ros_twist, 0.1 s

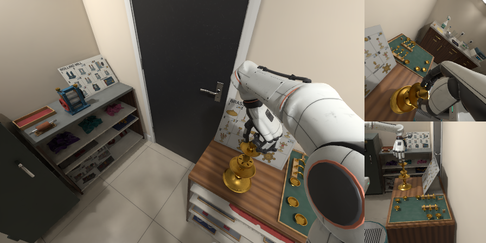R 538 180 1084, -1 14 -99, -7 -99 -14, 36, tips 21 38 176, 34 95 178, 9 95 178, -14 57 93, -30 55 85. Base. Camera 12 202 1591, 63 40 -67, 53 -85 0

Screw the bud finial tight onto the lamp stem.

twist: {linear: {x: 0.002, y: 0.001, z: 0.006}, angular: {x: -0.01, y: 0.00, z: 1.76}}
gripper: {position: 0.035}
thumb: {thumb_x: 0.000, thumb_y: 0.000, thumb_z: 0.000}
index: {index_x: 0.000, index_y: 0.000, index_z: 0.000}
middle: {middle_x: 0.000, middle_y: 0.000, middle_z: 0.000}
ring: {ring_x: 0.000, ring_y: 0.000, ring_z: 0.000}
little: {little_x: 0.000, little_y: 0.000, little_z: 0.000}
cmd_vel: {linear: {x: 0.000, y: 0.000}, angular: {z: 0.00}}
